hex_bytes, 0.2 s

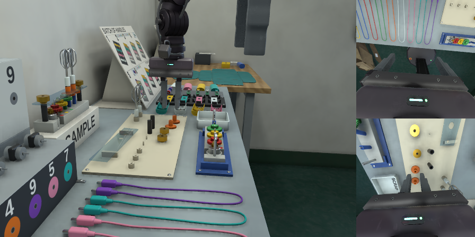R -15 207 823, 0 100 -1, -100 0 10, 23. L 85 19 393, 0 100 0, 9 0 100, 110. Base. Camera 1082, 1 29 96, 100 -2 0

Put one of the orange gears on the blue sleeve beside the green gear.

7F18078A8800800800CB9800800800800800800000800800800
